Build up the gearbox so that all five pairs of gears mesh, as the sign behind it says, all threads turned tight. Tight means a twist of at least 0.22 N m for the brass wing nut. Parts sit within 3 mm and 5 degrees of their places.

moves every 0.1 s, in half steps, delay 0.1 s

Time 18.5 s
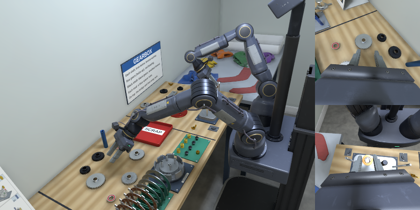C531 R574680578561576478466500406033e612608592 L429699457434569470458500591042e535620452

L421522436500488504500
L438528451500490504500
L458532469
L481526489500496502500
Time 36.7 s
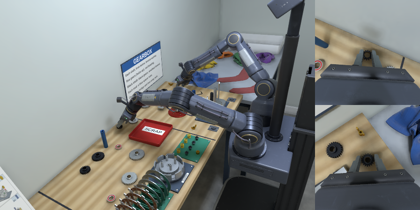C531 R524715653472583549587500550042e608627616 L429710542436575512519500598024e516641481

L603458518500510500500
L611462520500512500500
L613466521500512498500
L611470520500512498500
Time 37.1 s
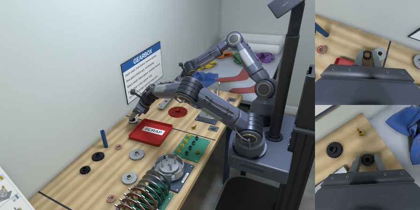C531 R524715653472583549587500550042e608627616 L453701547437575518527500596024e527625475

L609472520500512498500
L611472520500512500500
L611470520500512500500
L613468521500514500500
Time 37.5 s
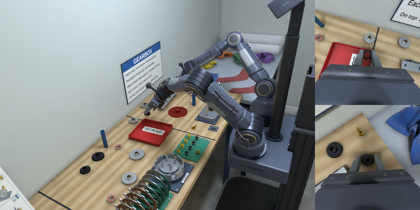C531 R524715653472583549587500550042e608627616 L475696551438575523535500594024e537616472

L611470520500514498500
L613470521500514498500e535476487
L611472520500514500500
L613470519500514500500
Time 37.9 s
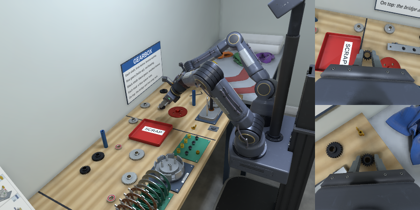C531 R524716653472583549587500550042e608627616 L495691555441575528543500590024e543611470

L609470520500514500500
L609470520500512500500
L611470520500512500500
L613470519500512498500
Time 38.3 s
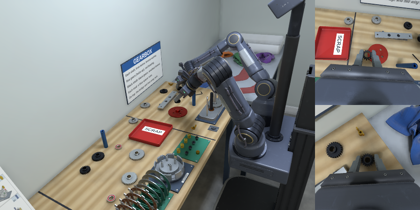C531 R524715653472583549587500550042e608627616 L519684560444575534552500585024e552606469

L613470519500514498500
L611472518500512500500
L609472518500512500500
L611474520500510500500
